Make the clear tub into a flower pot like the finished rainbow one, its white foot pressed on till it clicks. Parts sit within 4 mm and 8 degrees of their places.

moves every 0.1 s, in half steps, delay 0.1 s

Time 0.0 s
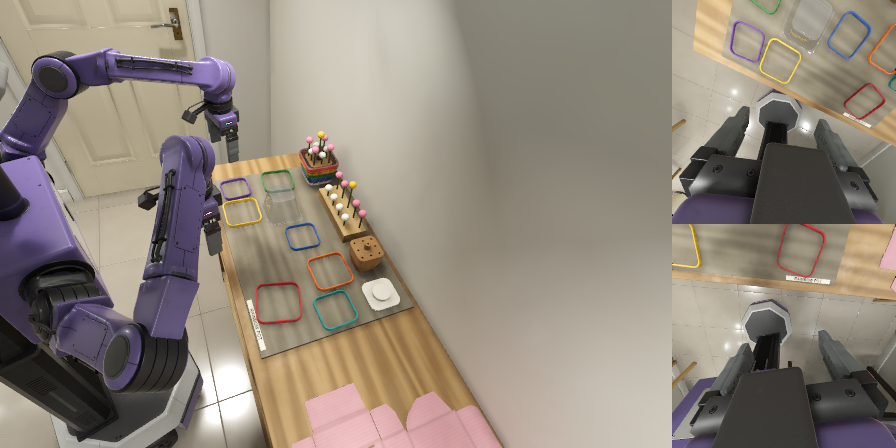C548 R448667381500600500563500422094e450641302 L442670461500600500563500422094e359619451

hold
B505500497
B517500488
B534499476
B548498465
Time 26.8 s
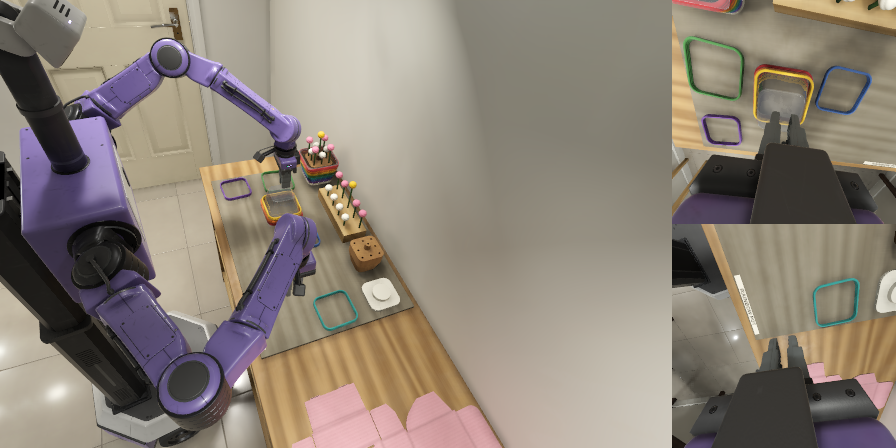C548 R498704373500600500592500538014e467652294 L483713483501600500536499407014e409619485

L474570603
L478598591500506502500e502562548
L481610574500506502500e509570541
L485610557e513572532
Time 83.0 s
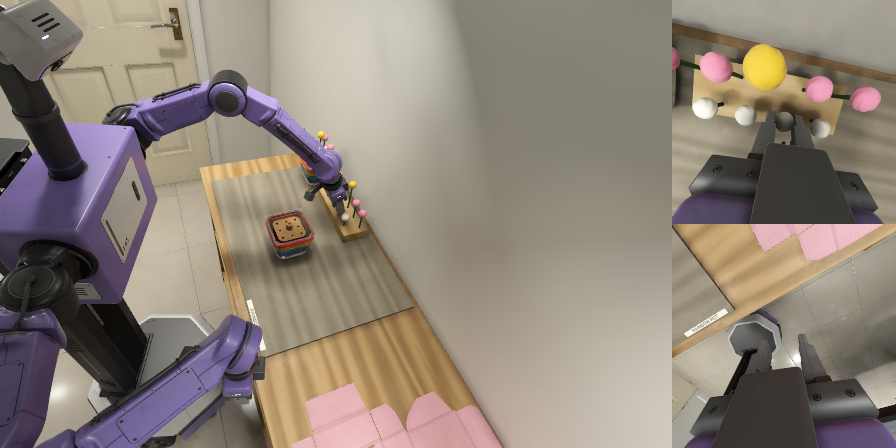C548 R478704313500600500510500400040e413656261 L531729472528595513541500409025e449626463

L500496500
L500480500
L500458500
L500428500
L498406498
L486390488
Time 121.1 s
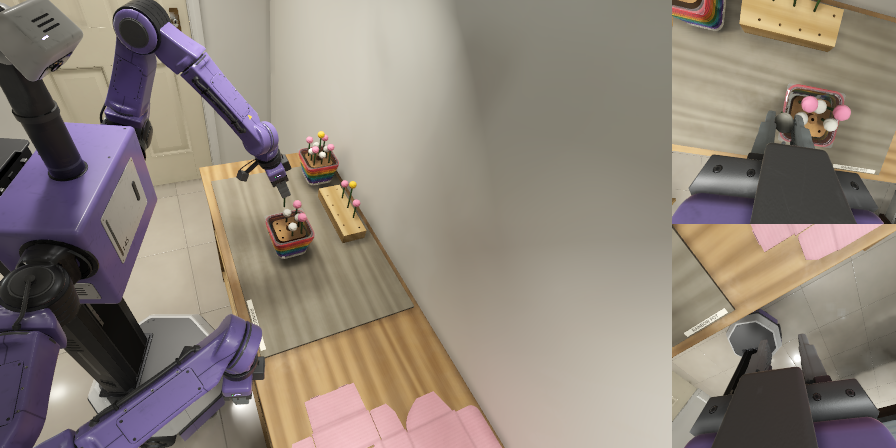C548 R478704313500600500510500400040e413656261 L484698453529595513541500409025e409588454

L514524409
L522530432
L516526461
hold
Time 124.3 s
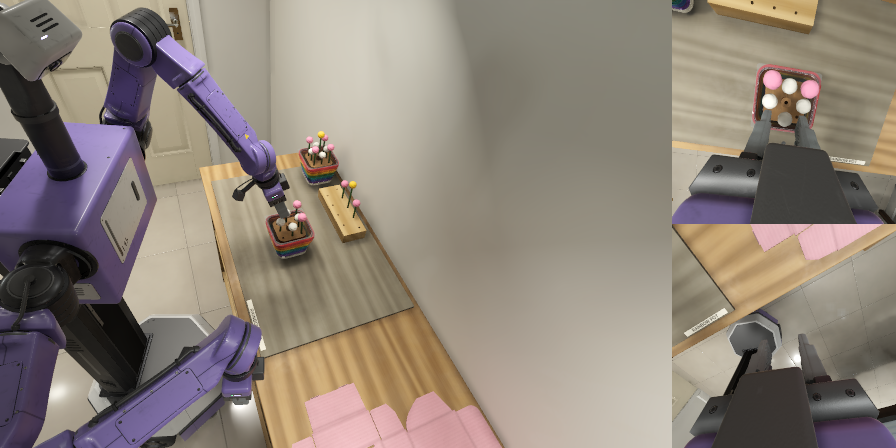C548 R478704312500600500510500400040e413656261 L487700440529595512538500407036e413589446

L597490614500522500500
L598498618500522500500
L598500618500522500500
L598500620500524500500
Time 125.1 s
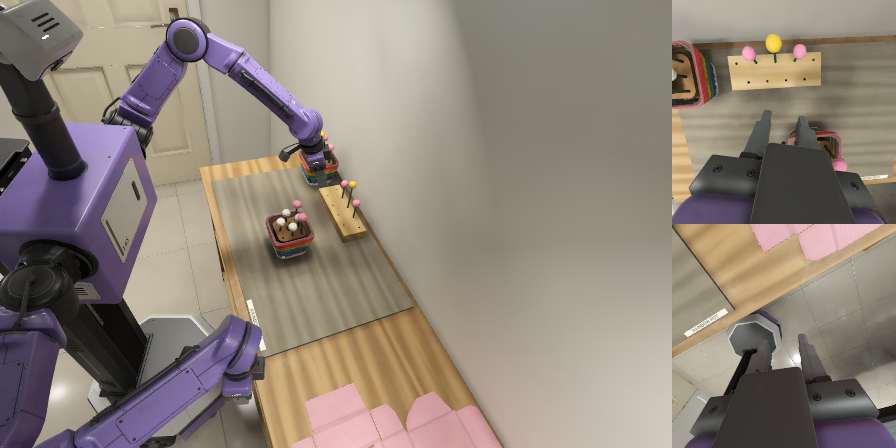C548 R478704313500600500510500400040e413656261 L516697472530595504515500401036e427602477

L593514613500520500500
L583532602500520500500
L563558575
L539580544502510498500
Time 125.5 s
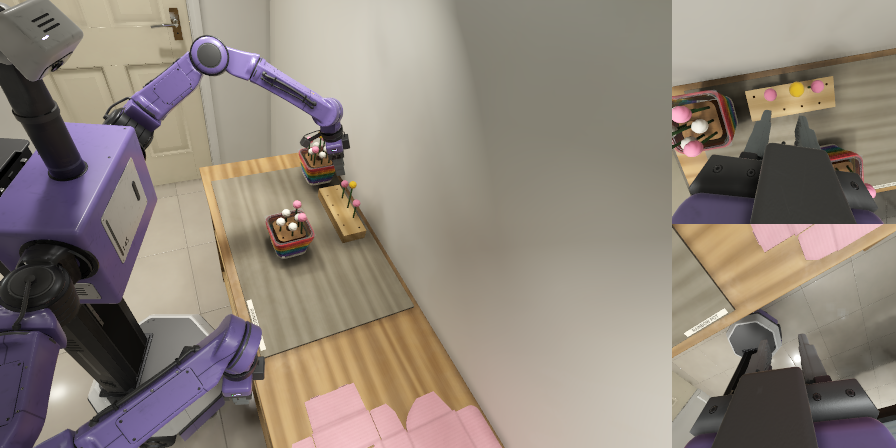C548 R478704313500600500510500400040e413656261 L530698489530595501504500400036e435617487

L519592519
L509596505
L502588498
L502578498500500498500
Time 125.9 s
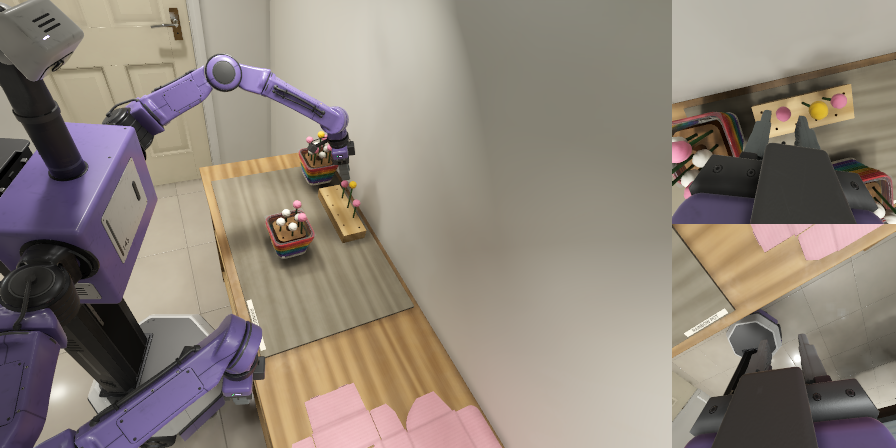C548 R478704313500600500510500400040e413656261 L535710495530595500500500400036e440627488

L500556498
L500534500
hold
hold
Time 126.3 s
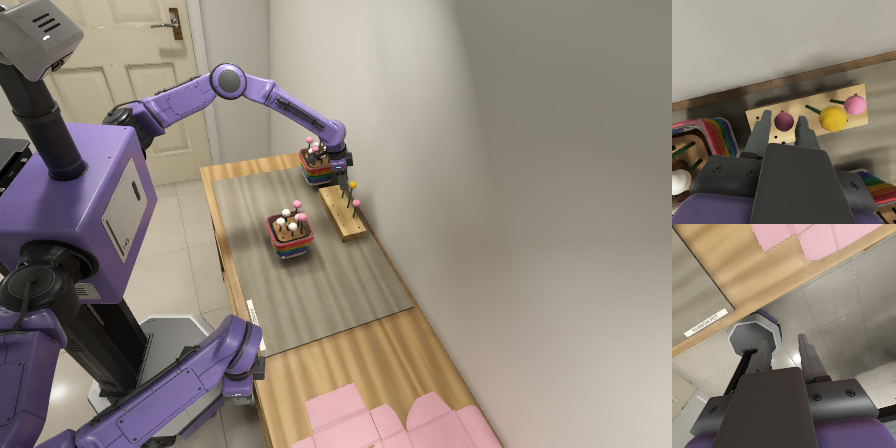C548 R479704313500600500510500400040e413656261 L535720494531595500500500400036e443632488

hold
hold
L500500500500500500486
hold
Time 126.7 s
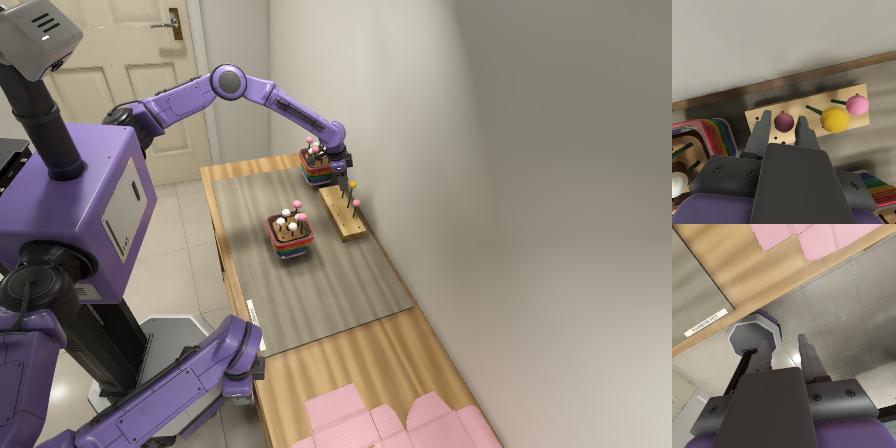C548 R478704313500600500510500400040e413656261 L535721494531595500500500400035e443632488

hold
hold
L500494500
L500474500
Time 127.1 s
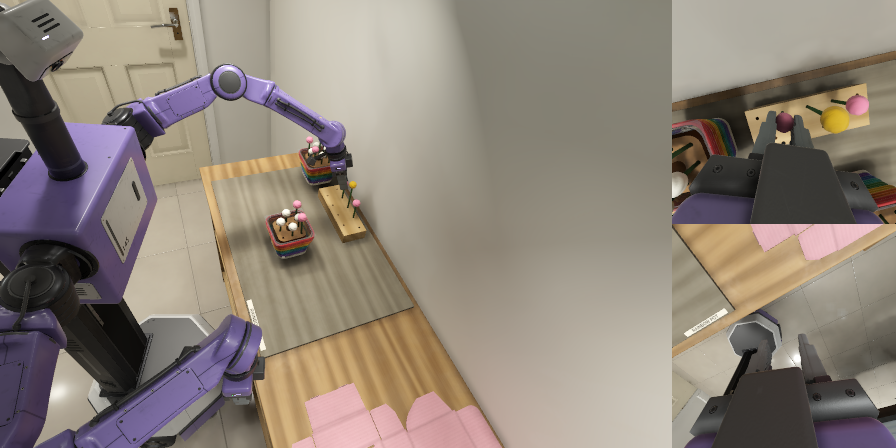C548 R478704313500600500510500400040e413656261 L535721494531595500500500400024e443632488

L500444500
L498408500
L489386494500498500500
L462390478500494500500e450418504
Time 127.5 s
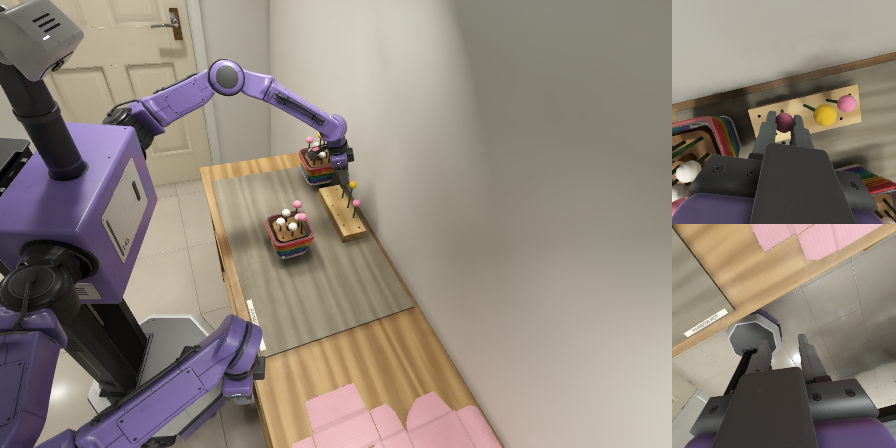C548 R479704313500600500510500400040e413656261 L535713494531595500500500400024e441629488

L430408456500488500500
L399436439500484500500
L377458426500480502500
L366472420500478502500
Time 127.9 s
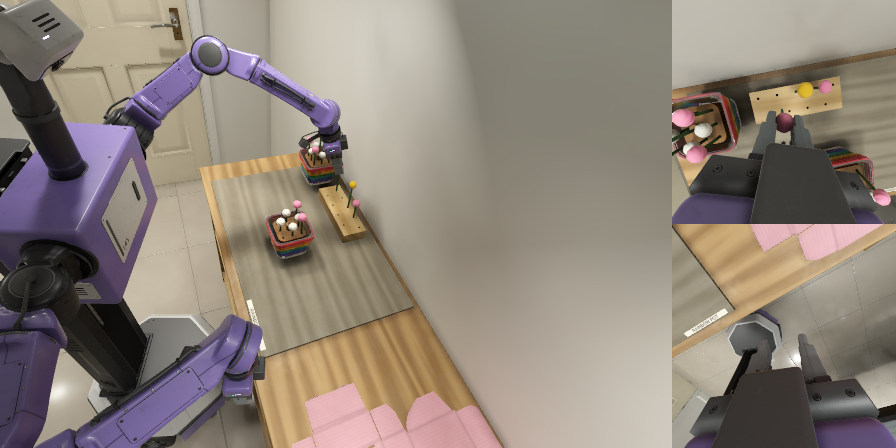C548 R478704313500600500510500400040e413656261 L526700489532595502505500400024e433616488

L360478419498476502500
L360480419498476502500
L358482419498476502500e408416434
L358482421500476502500e407424428
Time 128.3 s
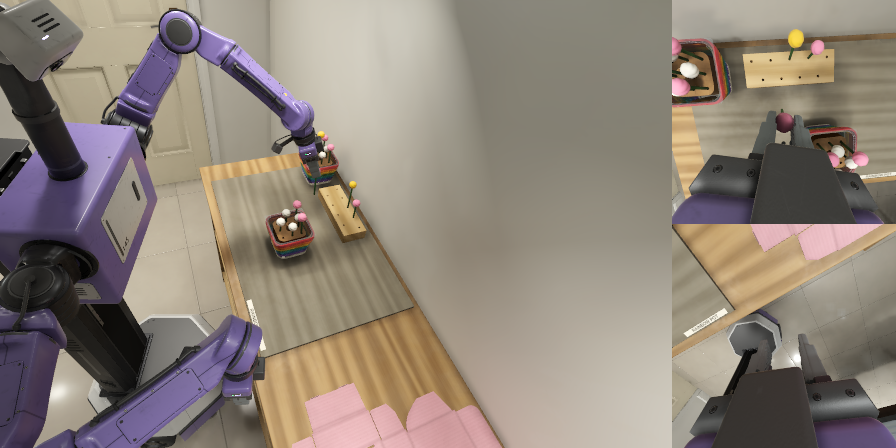C548 R478704313500600500510500400040e413656261 L506696477531595505517500401024e420599481

L365484418500476502500
L383486411500478502500e422450427
L401492402500478502500e439476487
L434494391500478502500e473494508
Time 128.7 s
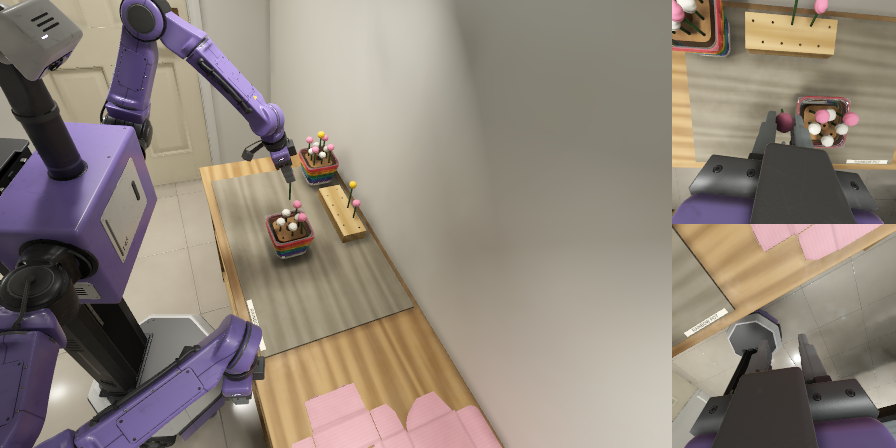C548 R478704313500600500510500400040e413656261 L487693465530595509528500404024e407589470

L467496384500478500500e503500495
L494502396500482500500
L505512414498486500500
L505516442
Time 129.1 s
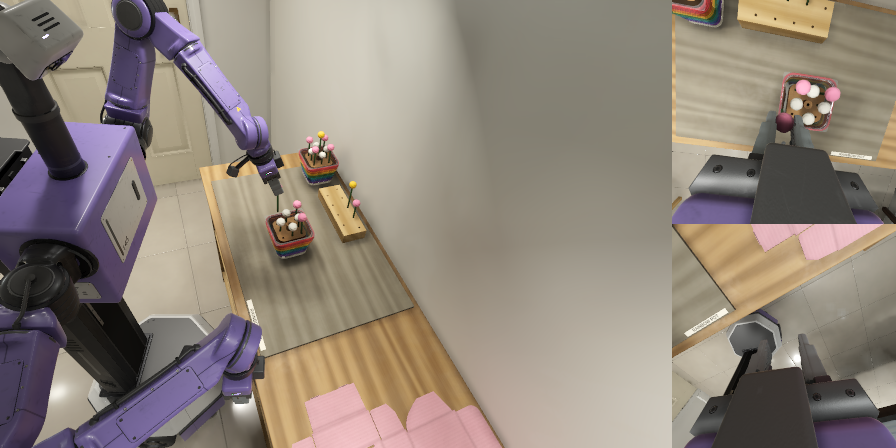C548 R478704313500600500510500400040e413656261 L481692451529595512537500407024e404587468

L501512467
hold
hold
hold
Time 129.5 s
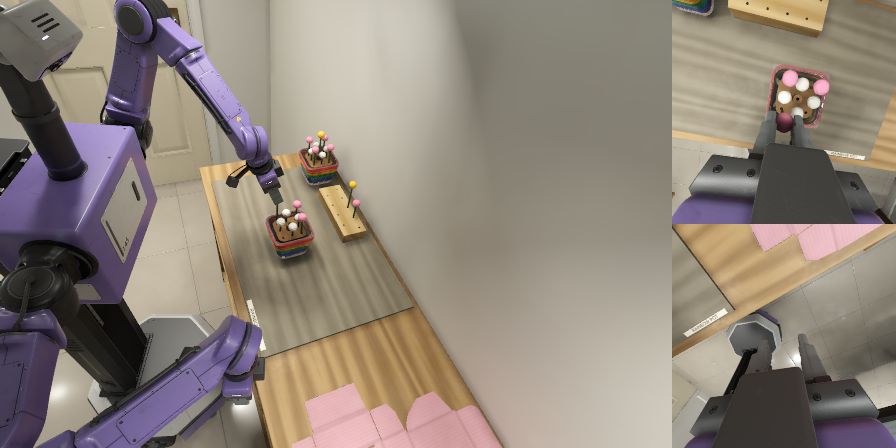C548 R478704312500600500510500400040e413656261 L481694443528595513541500409024e407588463

hold
hold
hold
L500512502
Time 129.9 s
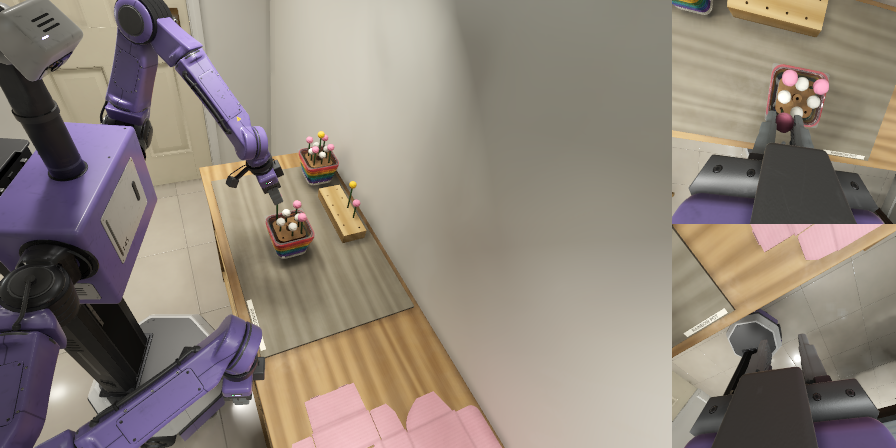C548 R478704312500600500510500400040e413656261 L481694443528595512541500409024e407588463

L500524502
L500534500
L500536500
L500542500
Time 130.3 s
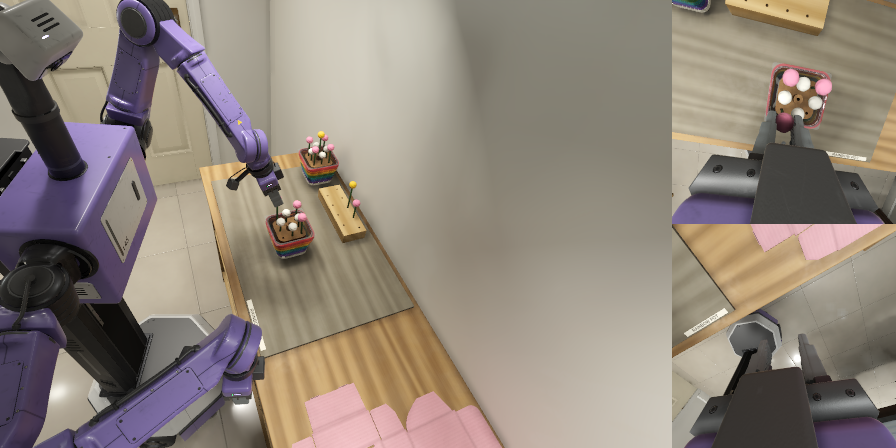C548 R478704313500600500510500400040e413656261 L481697443528595512541500409024e409588462

L500546500
L500546500500500502500
L502542502499500504500
L502528502
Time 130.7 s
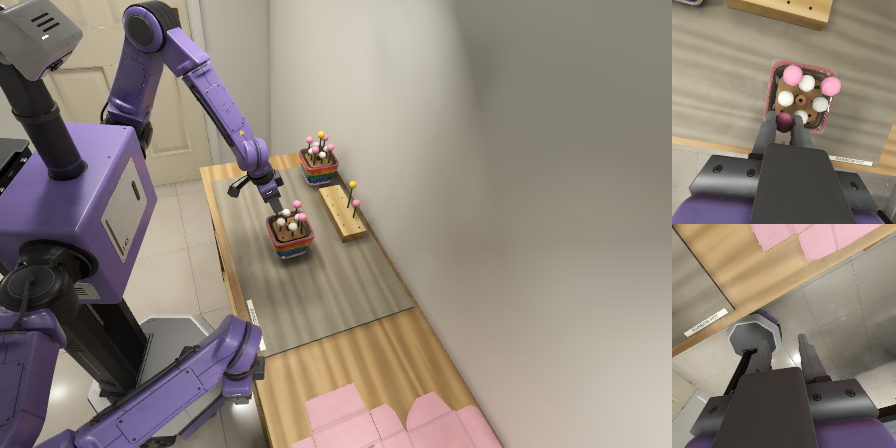C548 R478704313500600500510500400040e413656261 L481704443528595512541500409024e413589459

L502516502
hold
hold
hold
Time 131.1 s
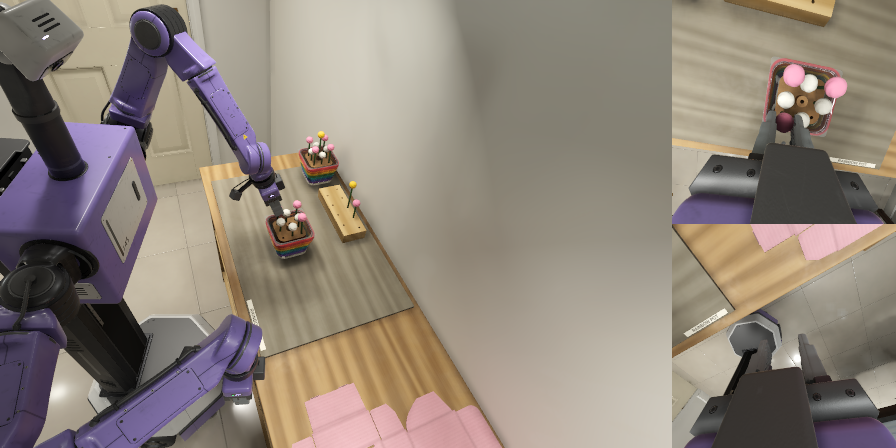C548 R478704313500600500510500400040e413656261 L482707443526596512541500409024e416591458

hold
hold
L500500500500500500512
hold
hold
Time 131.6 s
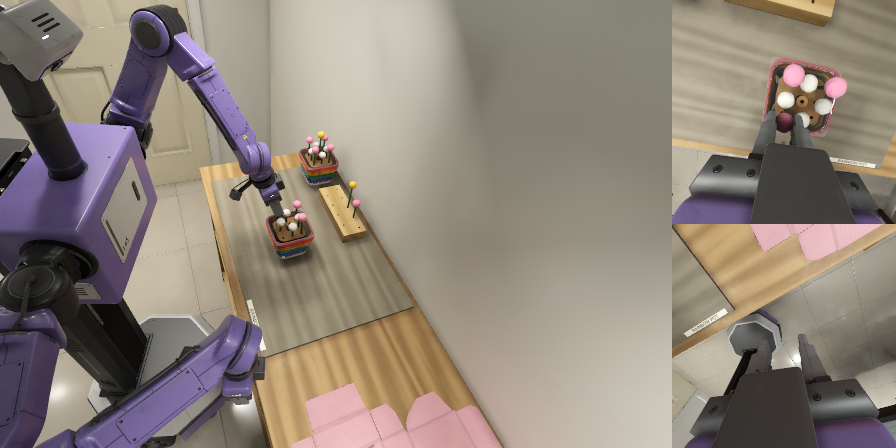C548 R478704313500600500510500400040e413656261 L482707443526596512541500409032e416591458

hold
L500496500
L498480500
L498456500e472490527
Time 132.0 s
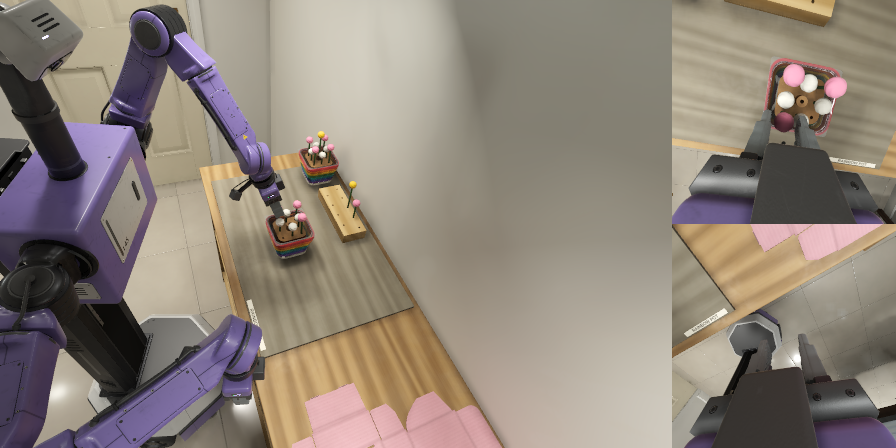C548 R478704313500600500510500400040e413656261 L482707443526596512541500409036e416591458

L502426502e458486541
L515406508500498500500e453488548
L548412523502494498500e480498542
L583430537502490498500
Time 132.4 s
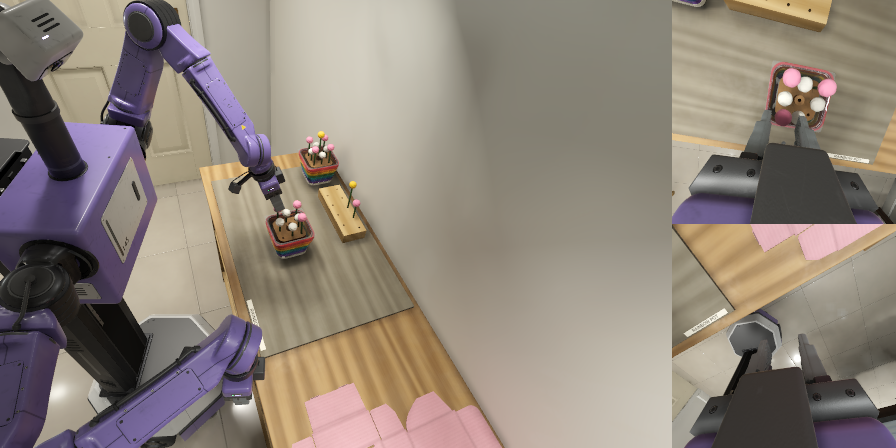C548 R478704313500600500510500400040e413656261 L482700443527596512541500409036e411589463

L613456551502486498500
L631478558502486498500
L635492561504484497500
L636500563503484495500e588554504
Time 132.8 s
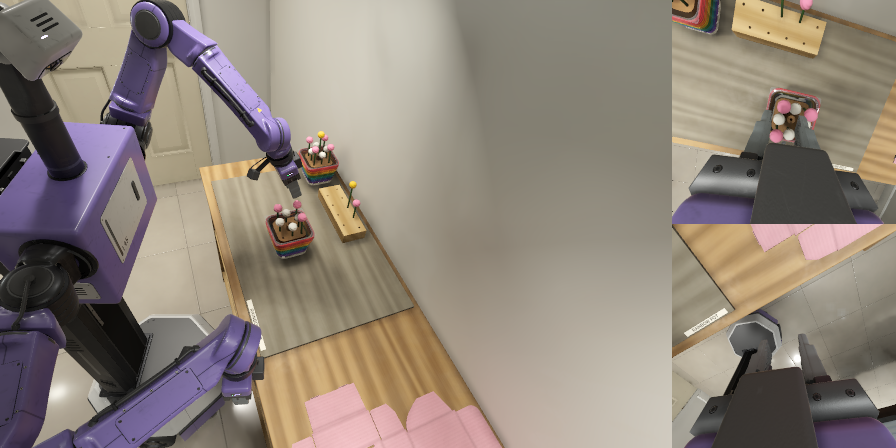C548 R478704313500600500510500400040e413656261 L496690449527595514546500411036e415591467

L635508561503484495500e589564502
L633520562503484493500e591574502
L633536560503484493500e595584497
L629552558503484493500
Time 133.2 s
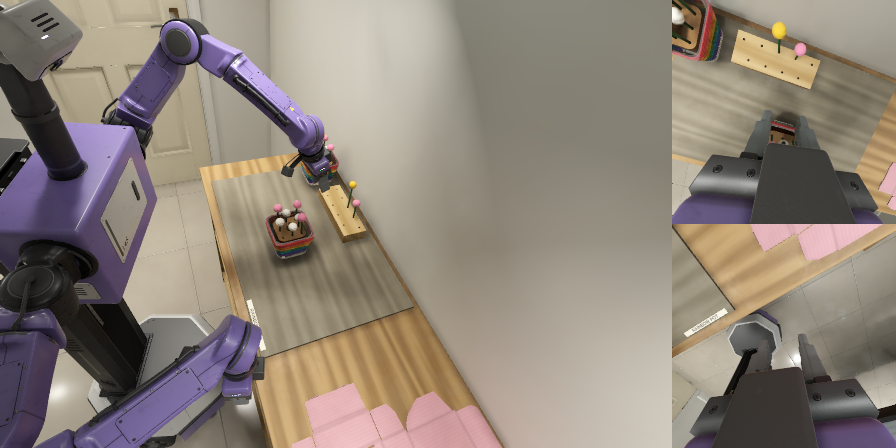C548 R478704313500600500510500400040e413656261 L513690457527595517552500415036e428600467

L620568556503484495500
L611580551503486495500
L592590542503488495500
L574594533503490495500
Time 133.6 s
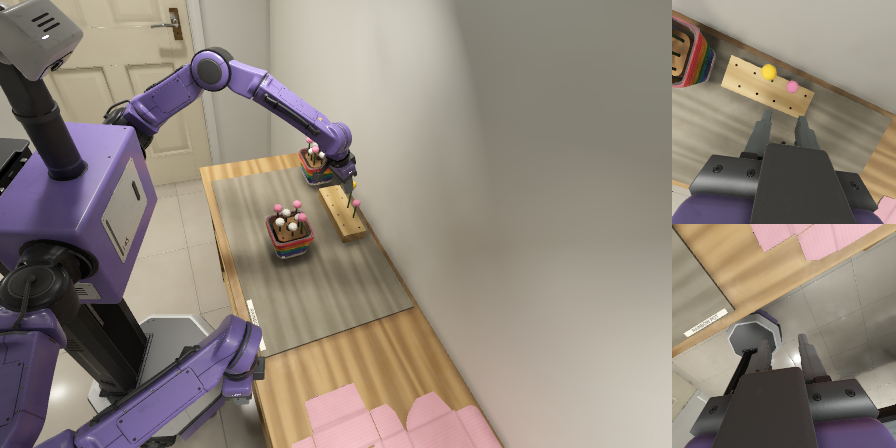C548 R478704313500600500510500400040e413656261 L532697466527594520559501419036e442615466

L552594522
L537592514501496496500
L521582507
L511570502
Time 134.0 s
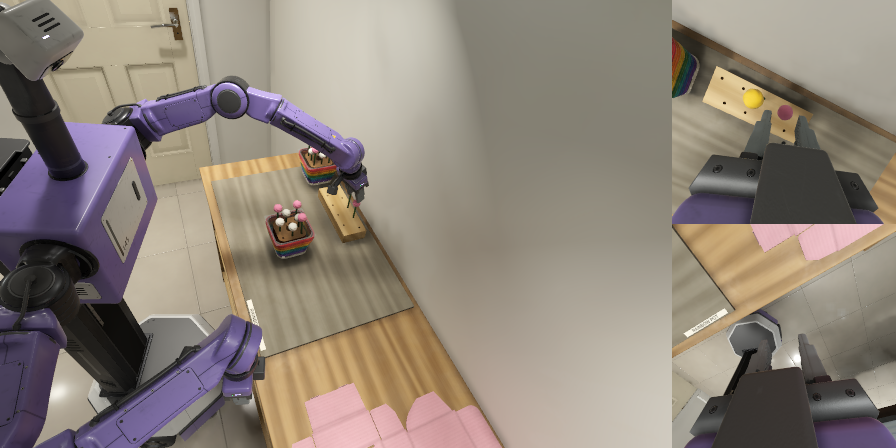C548 R478704313500600500510500400040e413656261 L544712471527594523563501423036e451630464

L504548499
hold
L500512500
hold
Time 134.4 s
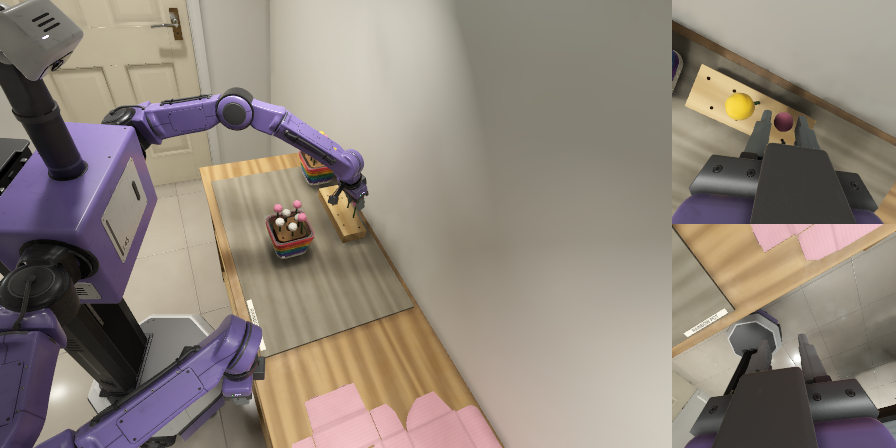C548 R478704313500600500510500400040e413656261 L545721471527593523564500423036e453636463

hold
hold
L500500500500500500486
hold
hold
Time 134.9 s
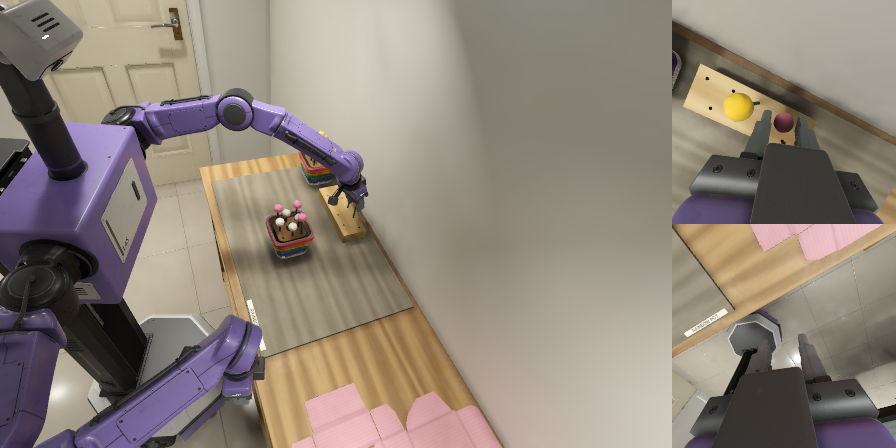C548 R478704313500600500510500400040e413656261 L545721471528593523564500423025e453636463

hold
L500488500
L500468500
L500438500
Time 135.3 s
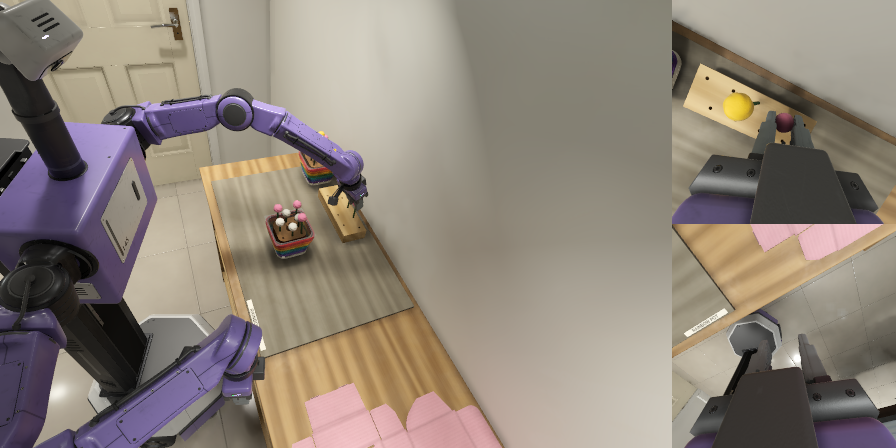C548 R478704313500600500510500400040e413656261 L545721471528593523564500423024e453636463

L500406500
L490390487e475438508
L474390464500502500500
L453410433500506500500
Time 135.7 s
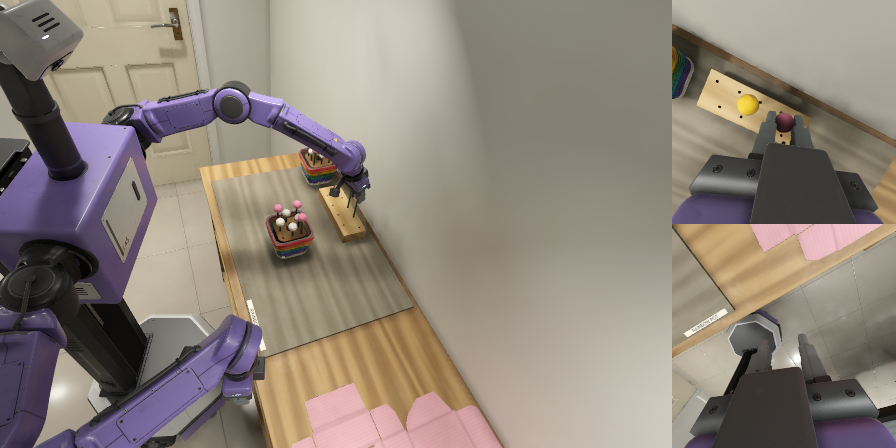C548 R478704313500600500510500400040e413656261 L545710471528593523564500423024e451630463

L437434407500510500500
L423454387500512500500
L418466377500512502500
L413472376500512502500
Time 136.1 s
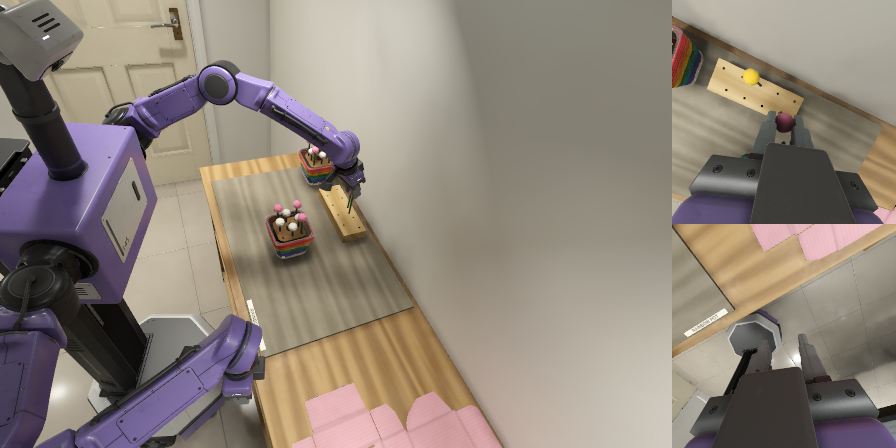C548 R478704313500600500510500400040e413656261 L538698460529593522561500420024e444617461

L413476376500512502500e448434452
L411476376500514502500
L411476374500514502500
L409476377500514502500
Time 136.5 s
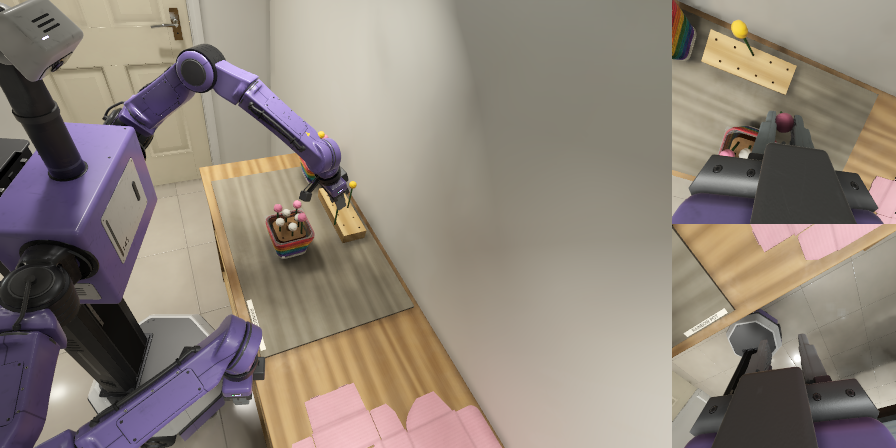C548 R478704313500600500510500400040e413656261 L525694442530593520556500417024e436606454

L406478379498514500500
L396484405498514500500e436452468
L380494446498516500500e426446492
L375504494500516502500e419446515
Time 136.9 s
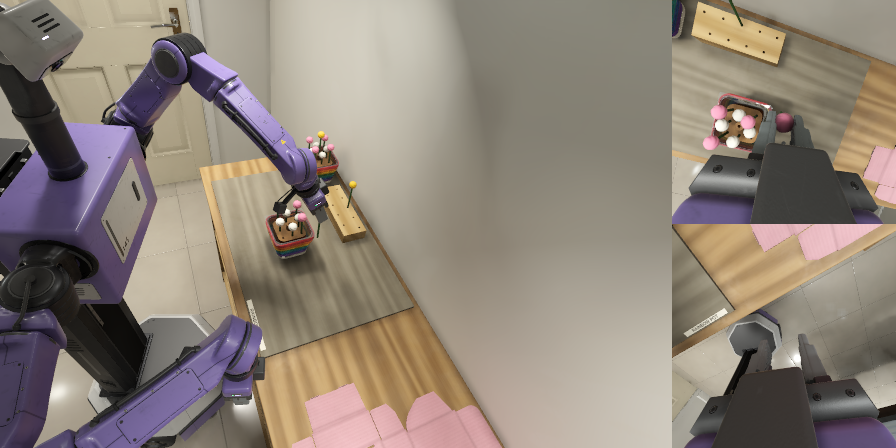C548 R478704312500600500510500400040e413656261 L511690424532593518549500413024e427598446

L377512532500514502500e420450533
L396518547500512502500
L422524545
L450524532
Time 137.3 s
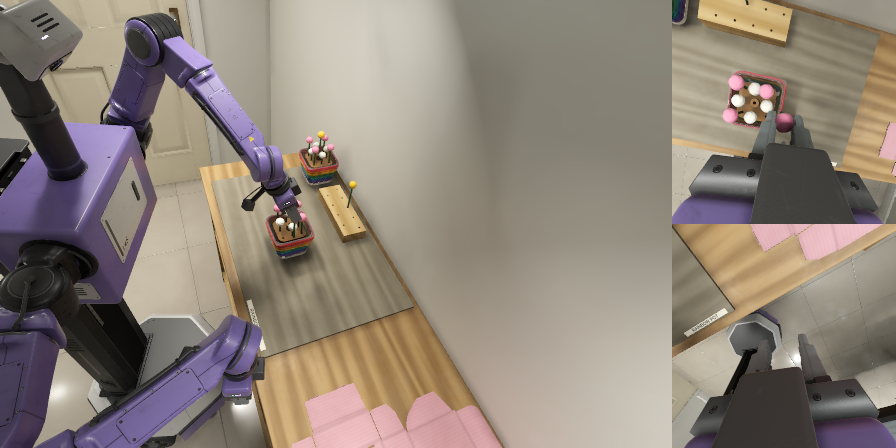C548 R478704313500600500510500400040e413656261 L496691424533593516543500410024e416591449

L475518518
hold
hold
L498502502
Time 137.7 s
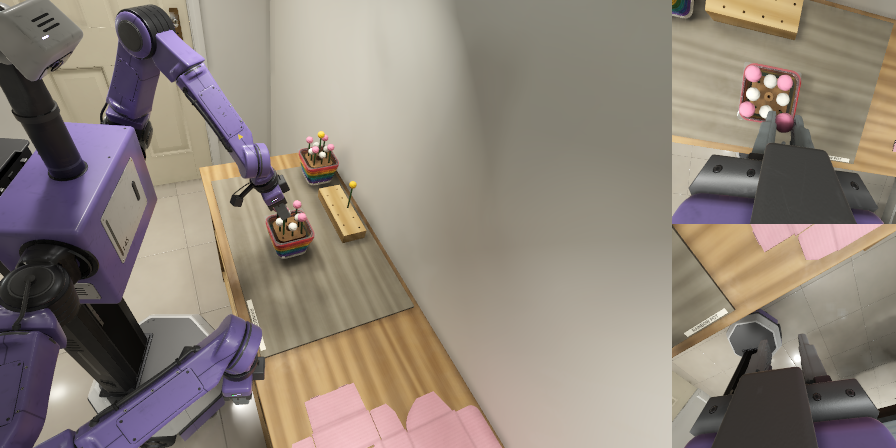C548 R478704313500600500510500400040e413656261 L488694429533593515541500409024e412589451

hold
hold
L500512500
L500524502498502500500
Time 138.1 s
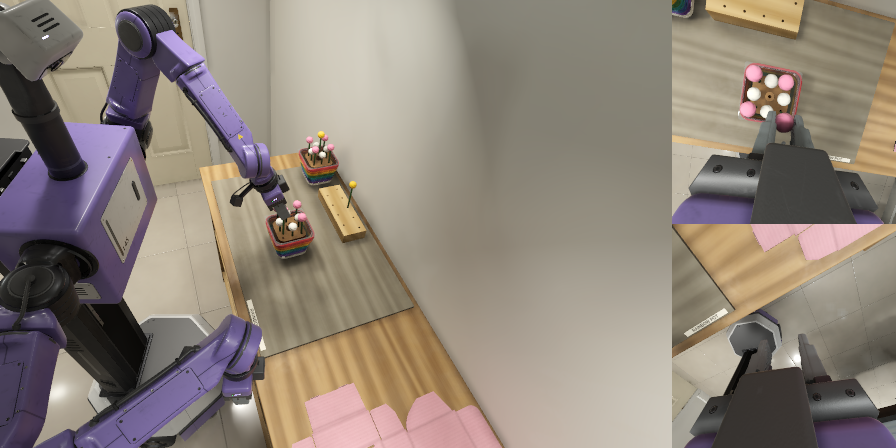C548 R478704313500600500510500400040e413656261 L487694429533593515541500409024e412589451

L498534502
L498538502
L498542500
L500546500
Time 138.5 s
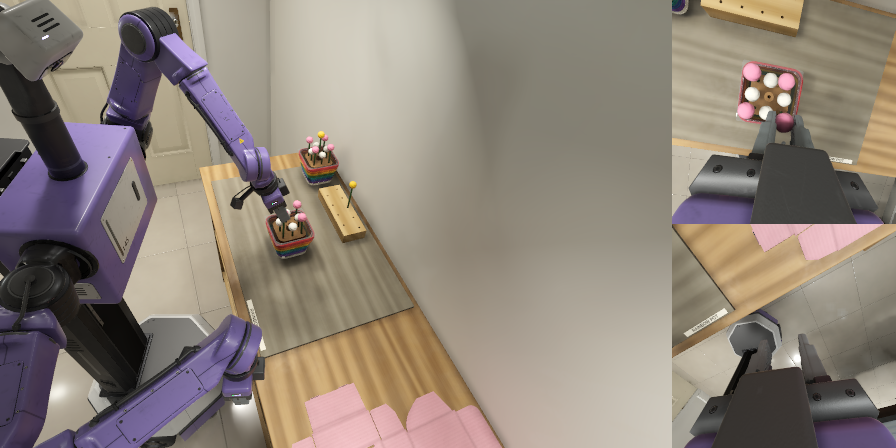C548 R478704313500600500510500400040e413656261 L487698430533593514540500408024e414590450

L500546502
L502542502498500502500
L502528502
hold
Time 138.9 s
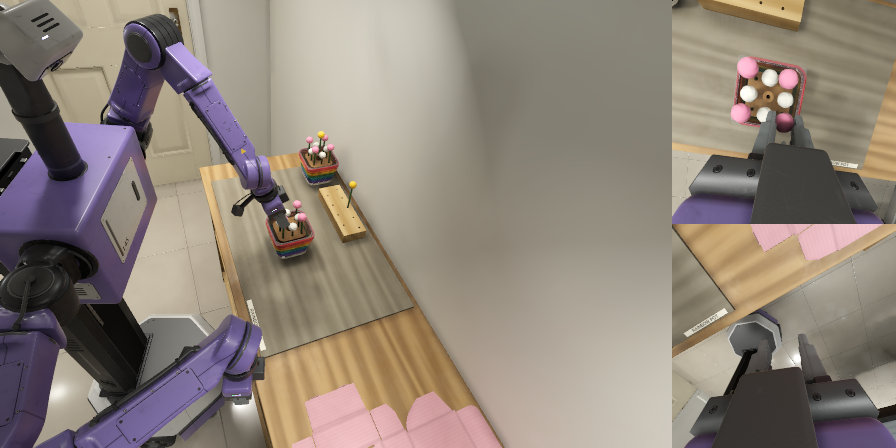C548 R478704313500600500510500400040e413656261 L487704430533593514540500408024e418592446

hold
hold
hold
hold
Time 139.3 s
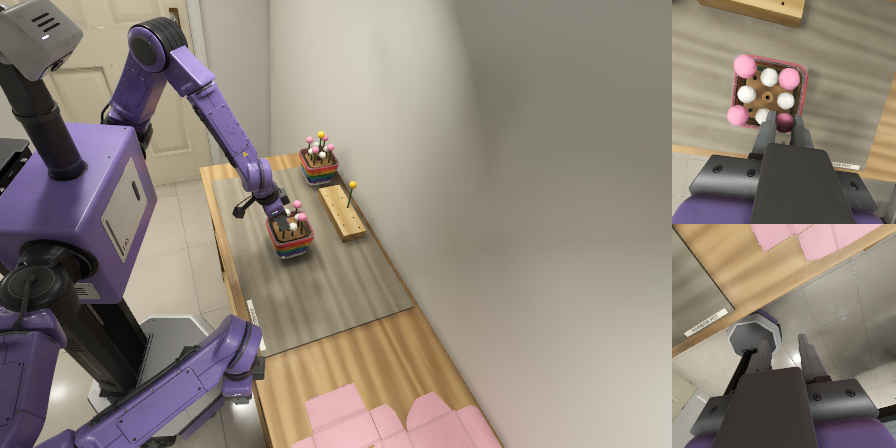C548 R478704313500600500510500400040e413656261 L488707430532594513540500408024e419593446

L500500500500500500512
hold
hold
hold
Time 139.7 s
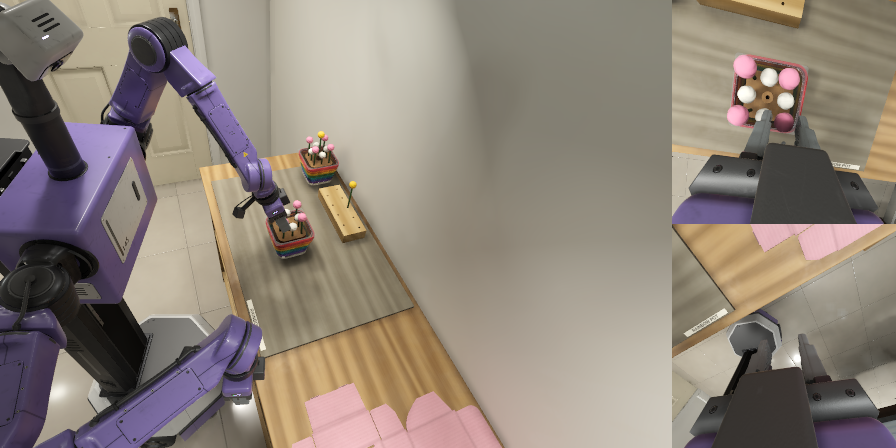C548 R478704313500600500510500400040e413656261 L488707430532594513540500408036e419593446

L498492500
L498474500
L500448502
L506422509e468480552
